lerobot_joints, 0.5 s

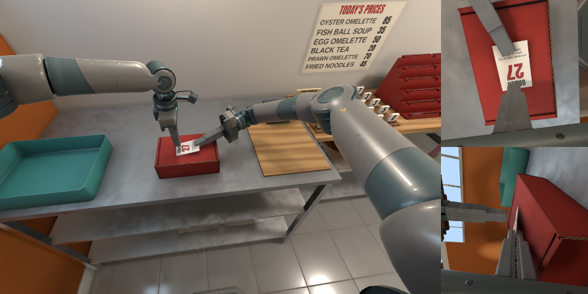R joints 84 18 -128 55 -162 -73 -34, 655 11 916, -33 92 -20, 7 -19 -98, 0. L joints 99 23 -108 91 97 -74 -24, 651 87 934, 2 -1 -100, -100 0 -2, 0. Torso joints 703. Base. Head -7 46. Camera 138 -11 1429, 69 -9 -72, -13 -99 0
{"right_j1.pos": 84.4, "right_j2.pos": 18.4, "right_j3.pos": -128.0, "right_j4.pos": 55.4, "right_j5.pos": -162.2, "right_j6.pos": -73.1, "right_j7.pos": -34.0, "right_grip.pos": 0, "left_j1.pos": 99.3, "left_j2.pos": 22.6, "left_j3.pos": -107.9, "left_j4.pos": 90.6, "left_j5.pos": 97.5, "left_j6.pos": -74.3, "left_j7.pos": -24.1, "left_grip.pos": 0, "t1.pos": 702.9, "forward.pos": 0.0, "left.pos": 0.0, "turn_left.pos": 0.0, "pan.pos": -7.4, "tilt.pos": 45.9}

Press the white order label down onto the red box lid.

{"right_j1.pos": 84.7, "right_j2.pos": 18.6, "right_j3.pos": -128.0, "right_j4.pos": 55.4, "right_j5.pos": -162.2, "right_j6.pos": -73.3, "right_j7.pos": -33.6, "right_grip.pos": 11, "left_j1.pos": 97.4, "left_j2.pos": 21.7, "left_j3.pos": -109.6, "left_j4.pos": 90.2, "left_j5.pos": 95.3, "left_j6.pos": -72.2, "left_j7.pos": -23.1, "left_grip.pos": 0, "t1.pos": 703.3, "forward.pos": -0.1, "left.pos": 0.0, "turn_left.pos": 0.0, "pan.pos": -7.4, "tilt.pos": 45.9}
